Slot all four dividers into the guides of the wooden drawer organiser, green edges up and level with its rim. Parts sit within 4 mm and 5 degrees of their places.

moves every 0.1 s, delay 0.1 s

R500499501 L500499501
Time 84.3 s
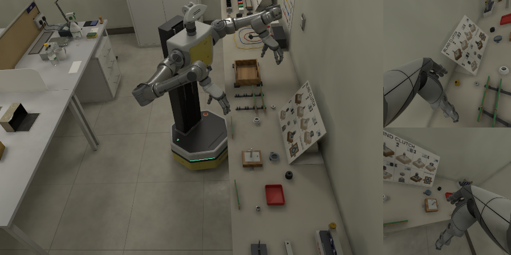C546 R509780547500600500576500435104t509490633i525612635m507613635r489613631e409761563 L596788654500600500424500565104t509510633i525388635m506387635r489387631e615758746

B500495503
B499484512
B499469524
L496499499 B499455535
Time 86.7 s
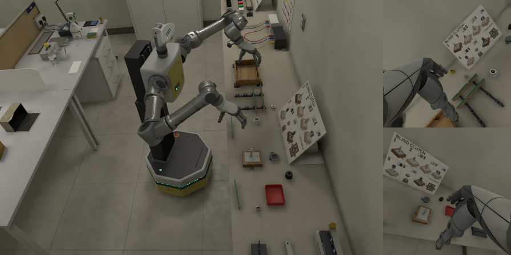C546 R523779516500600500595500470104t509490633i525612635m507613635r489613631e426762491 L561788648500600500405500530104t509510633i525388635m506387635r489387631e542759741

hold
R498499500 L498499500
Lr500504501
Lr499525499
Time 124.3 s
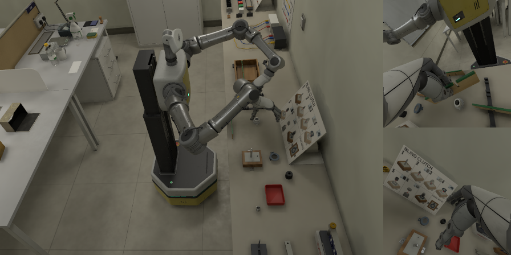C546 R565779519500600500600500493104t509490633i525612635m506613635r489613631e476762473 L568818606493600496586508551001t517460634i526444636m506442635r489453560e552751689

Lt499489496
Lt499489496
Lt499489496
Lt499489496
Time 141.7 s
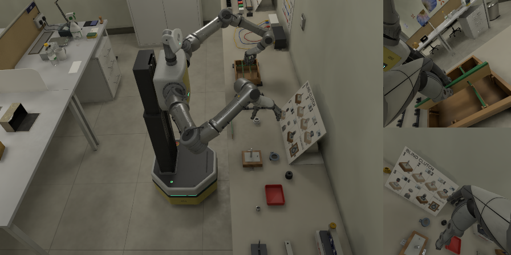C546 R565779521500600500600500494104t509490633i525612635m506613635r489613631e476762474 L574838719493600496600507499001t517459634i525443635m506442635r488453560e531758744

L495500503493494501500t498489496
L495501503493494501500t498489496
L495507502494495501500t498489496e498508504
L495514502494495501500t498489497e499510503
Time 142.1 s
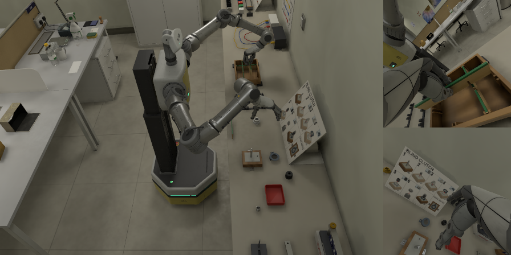C546 R565779521500600500600500493104t509490633i525612635m506613635r489613631e476762474 L572838719492599486599509507001t517460634i525443635m507442635r488453560e528760747

L497511501496496501500t498489497e500508501
L498504501t498489497
Lt498489496
Lt498489496
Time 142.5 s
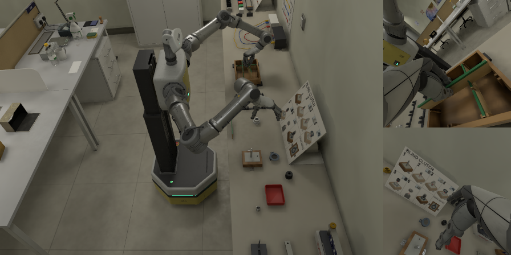C546 R566779522500600500600500493104t509490633i525612635m506613635r489613631e476762474 L571842719491598482599511511001t517460635i525443635m507442635r488453560e527762748

Lt498489496
Lt498489496
L499499499t498489496
Lt498489496
Lt498489497
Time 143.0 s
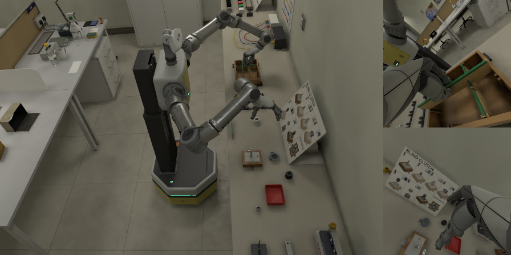C546 R565779521500600500600500493104t509490633i525612635m506613635r489613631e476762474 L571842719491598482599511511001t517460634i525443635m507442635r488453560e527762748

Lt498489496
Lt498489496
Lt498489496
L500495499500501499500t498489496
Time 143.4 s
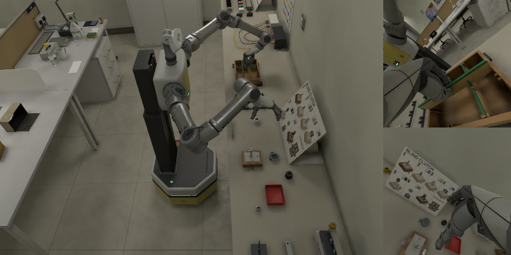C546 R565779522500600500600500494104t509490633i525612635m506613635r489613631e476762474 L571842719491598482599511511001t517460634i525444635m507442635r488453560e527762748

L501486499501503498500t498489496
L503484499502504497500t498489496i499506498
L503490499503504497500t497489497
L503497499503504497500t497489497
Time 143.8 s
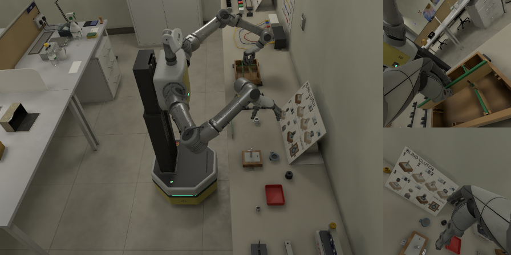C546 R565779522500600500600500493104t509490633i525612635m506613635r489613631e476762474 L572838719493598483599508507001t517460634i525444635m507442635r488453560e527760748

L504501499503505498500t497489497
L503501499502504498500t497489497
Lt497489496
Lt497489496
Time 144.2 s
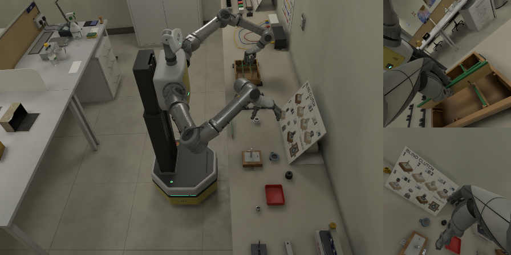C546 R565779521500600500600500493104t509490633i525612635m506613635r489613631e476762474 L574838719495599487600505502001t517460634i526444635m507442635r488453560e528759746

Lt497489496
Lt497489496
L498499501499498501500t497489497
L495499501496496503500t497489497i498507498
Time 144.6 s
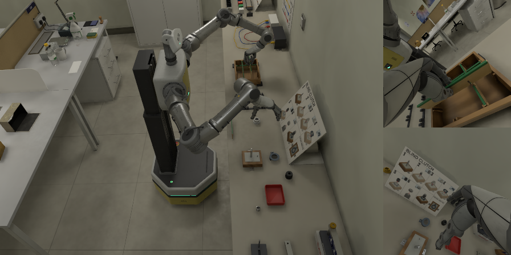C546 R565779521500600500600500494104t509490633i525612635m506613635r489613631e476762474 L574838719496599487600504501001t517460634i526444635m507442635r488453560e528759747

L493499502494494504500t497489497
L493499503493493504500t497489496
L493505504492493504500t497488496m500503499
L493514503492493504500t497488496i499506497
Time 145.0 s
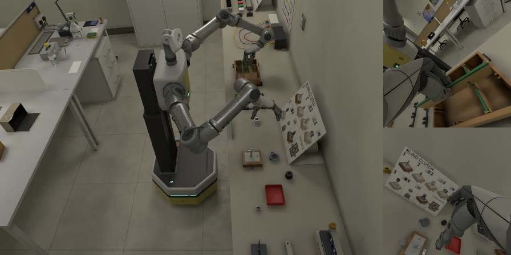C546 R565779521500600500600500494104t509490633i525612635m506613635r489613631e476762474 L572838719492598480599510508001t517460635i525444636m507442635r488453560e527761749

L494517502494494503500t497489496
Lt497489496m500504498
Lt497489496
L498499500t497489496
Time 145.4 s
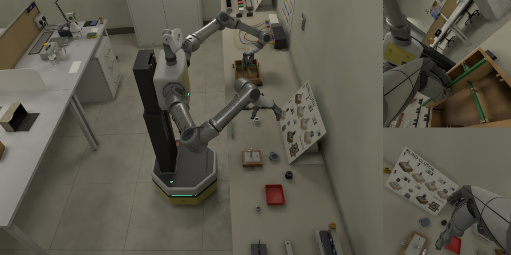C546 R566779522500600500600500493104t509490633i525612635m506613635r489613631e476762474 L570843720490595472598515515001t517460634i526444635m507441635r488453560e526766750

Lt497489496
Lt497489496
L500497500t497489496
L502489499501502499500t497489496
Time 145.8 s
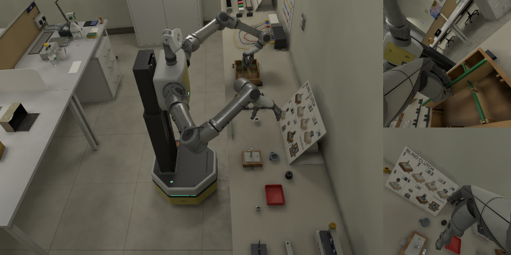C546 R565779521500600500600500493104t509490633i525612635m506613635r489613631e476762474 L570843720490595472598515515001t517460634i526444635m507442635r488453560e525766751

L504481498502504498500t497489496
L504484498503504497500t497489497
L505492498503504497500t497489497
L506499498503504497500t497489497
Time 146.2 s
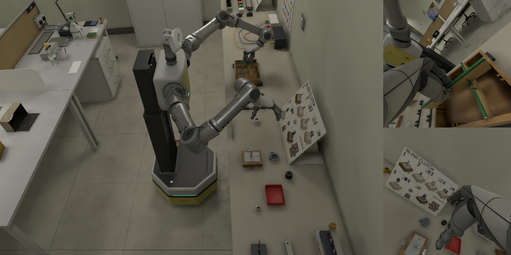C546 R565779522500600500600500493104t509490633i525612635m506613635r489613631e476762474 L571838719491596474599513512001t517460634i526444635m507442635r488453560e526763750

L506500498503504497500t497489496
Lt497490496i498508497
L500499499501501499500t497490497i497510497m499502499
Lt497490497i497511496
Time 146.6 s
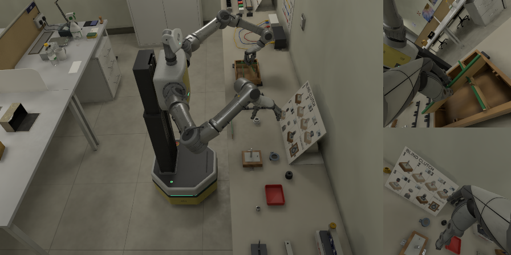C546 R566779522500600500600500494104t509490633i525612635m506613635r489613631e476762474 L574838719493597478599508507001t517459634i526441636m507442635r488453560e527762748

Lt497490497
Lt497490497i498510496
L498499500500502499500t497490496
L496499500500504499500t497490496
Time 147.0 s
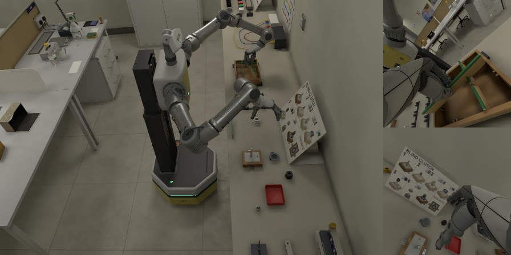C546 R565779522500600500600500494104t509490633i525612635m506613635r489613631e476762474 L574838719494597479599508507001t517459634i526442636m506443635r488453560e527762748

L494498500500505499500t497490497
L493499499500505498500t497489496i498507497m500504498
L492499499500505498500t497489496e498493500
L493499500500505499500t497489496e499494499
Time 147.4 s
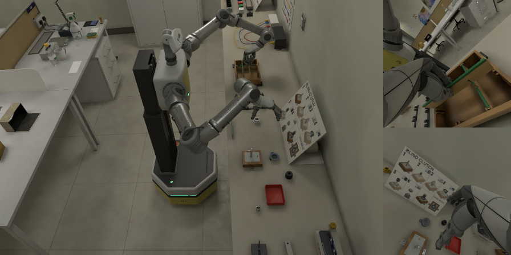C546 R565780521500600500600500493104t509490633i525612635m506613635r489613631e476762474 L572838719494598479600506500001t517460634i526444635m507442635r488453560e526760749

L494498500500504499500t497489497
L496499500500503499500t497489497m500503499
L497499500t497489497
Lt497489496
